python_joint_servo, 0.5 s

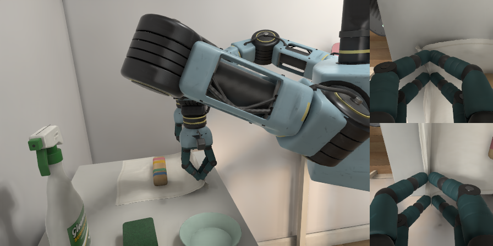R joints 114 14 -121 79 119 -72 15, 520 -53 48, 0 0 -100, 78 62 0, 0, tips 19 -12 132, 19 4 132, -19 7 133, -19 -8 133. L joints 126 37 -123 121 -70 68 111, 384 118 50, 0 0 -100, 78 62 0, 0, tips 19 3 129, 19 -7 129, -19 -9 132, -19 6 133. Torso joints 562. Base. Camera 37 694 399, 52 -80 -29, -85 -53 -7
right.servo_j([1.992, 0.238, -2.109, 1.372, 2.079, -1.265, 0.270])
right.gripper.move(0.000)
right.move_thumb(0.019, -0.012, 0.132)
right.move_index(0.019, 0.004, 0.132)
right.move_middle(-0.019, 0.007, 0.133)
right.move_ring(-0.019, -0.008, 0.133)
left.servo_j([2.203, 0.644, -2.154, 2.119, -1.213, 1.189, 1.932])
left.gripper.move(0.000)
left.move_thumb(0.019, 0.003, 0.129)
left.move_index(0.019, -0.007, 0.129)
left.move_middle(-0.019, -0.009, 0.132)
left.move_ring(-0.019, 0.006, 0.133)
torso.move(0.562)
base.move(0.000, 0.000, 0.000)

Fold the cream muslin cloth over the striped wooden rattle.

right.move_thumb(0.019, 0.012, 0.119)
right.move_index(0.019, -0.028, 0.109)
right.move_middle(-0.019, -0.028, 0.109)
right.move_ring(-0.019, 0.027, 0.109)
left.move_thumb(0.019, -0.013, 0.119)
left.move_index(0.019, 0.019, 0.113)
left.move_middle(-0.019, 0.024, 0.110)
left.move_ring(-0.019, -0.029, 0.108)
